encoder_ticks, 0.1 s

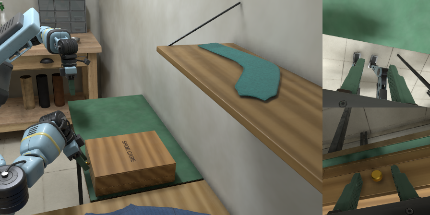R joints 105 67 -73 139 61 -87 -110, 455 -271 67, 46 -1 -89, 0 100 -1, 50. L joints 151 41 -102 112 -64 79 69, 459 137 185, 1 -18 -98, 1 -98 18, 40. Torso joints 328. Base. Camera 352 -1276 799, 33 83 -44, 94 -34 6
3241,2813,1221,3627,2737,1063,792,50,3768,2517,883,3323,1316,2945,2829,40,328,0,0,2048

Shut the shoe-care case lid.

3243,2815,1224,3631,2742,1060,793,50,3768,2517,883,3323,1316,2945,2829,40,328,0,0,2048
